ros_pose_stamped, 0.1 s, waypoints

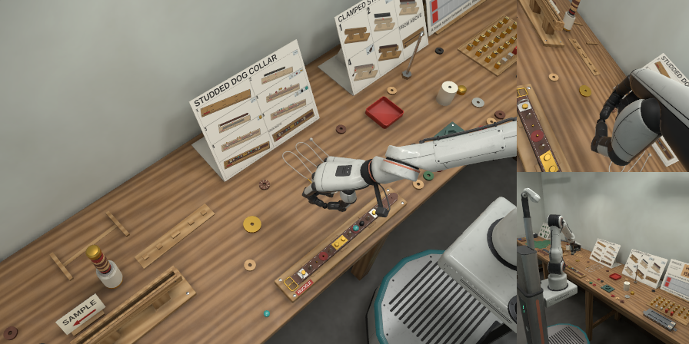R 492 360 165, 6 5 -100, 85 52 8, 0, tips 25 50 155, 26 79 157, 9 63 89, -15 60 80, -31 59 73. Base. Camera 135 929 1361, 40 -36 -85, -67 -74 0
pose: {position: {x: 0.4920, y: 0.3602, z: 0.1649}, orientation: {x: 0.489, y: 0.871, z: 0.038, w: 0.015}}
gripper: {position: 0.0000}
thumb: {thumb_x: 0.0247, thumb_y: 0.0499, thumb_z: 0.1545}
index: {index_x: 0.0263, index_y: 0.0787, index_z: 0.1568}
middle: {middle_x: 0.0095, middle_y: 0.0634, middle_z: 0.0895}
ring: {ring_x: -0.0145, ring_y: 0.0599, ring_z: 0.0798}
little: {little_x: -0.0311, little_y: 0.0593, little_z: 0.0727}
base: {forward: 0.0000, left: 0.0000, turn_left: 0.000}

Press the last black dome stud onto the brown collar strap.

pose: {position: {x: 0.4745, y: 0.3765, z: 0.1587}, orientation: {x: 0.532, y: 0.846, z: 0.036, w: 0.018}}
thumb: {thumb_x: 0.0255, thumb_y: 0.0568, thumb_z: 0.1515}
index: {index_x: 0.0272, index_y: 0.0729, index_z: 0.1538}
middle: {middle_x: 0.0095, middle_y: 0.0635, middle_z: 0.0894}
ring: {ring_x: -0.0148, ring_y: 0.0603, ring_z: 0.0793}
little: {little_x: -0.0303, little_y: 0.0590, little_z: 0.0732}
base: {forward: 0.0000, left: -0.0001, turn_left: 0.000}
